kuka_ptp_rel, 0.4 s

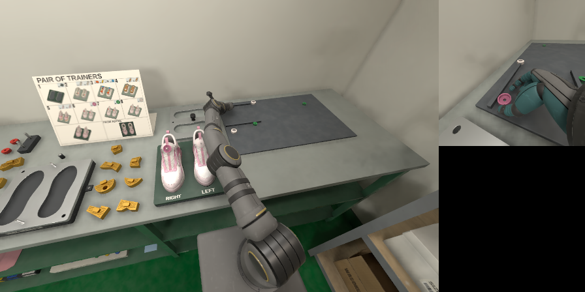R joints -21 77 -58 35 10 41 120, 776 -51 846, 74 3 -67, 5 -100 0, 25, tips 13 13 105, 13 65 106, 5 37 63. Torso joints 419. Base. Head -12 48. Camera 17 143 1390, 65 -14 -74, -21 -98 0

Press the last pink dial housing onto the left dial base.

PTP_REL {A1 2.84, A2 2.43, A3 -0.01, A4 -6.18, A5 -0.02, A6 2.44, A7 1.03}
